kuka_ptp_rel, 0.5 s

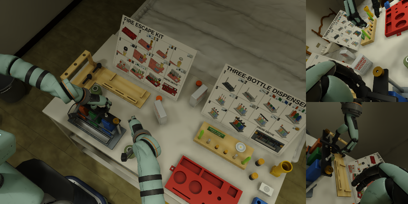R joints 72 99 -44 117 132 -55 2, 491 -247 263, 14 16 -98, 63 75 21, 36, tips 13 15 105, 20 63 105, 5 63 105. L joints 130 41 -97 101 105 -54 63, 504 -72 231, 1 2 -100, -72 70 0, 18, tips 13 -23 104, 22 -54 106, 6 -53 105. Torso joints 172. Base. Camera 237 -497 1192, 38 25 -89, 54 -84 0

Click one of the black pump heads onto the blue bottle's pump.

R: PTP_REL {A1 -0.03, A2 0.04, A3 0.01, A4 0.01, A5 0.04, A6 0.03, A7 -0.05}
R: GRIP(35.7)
L: PTP_REL {A1 -1.43, A2 0.37, A3 -0.15, A4 0.00, A5 -0.58, A6 1.65, A7 2.30}
L: GRIP(3.0)
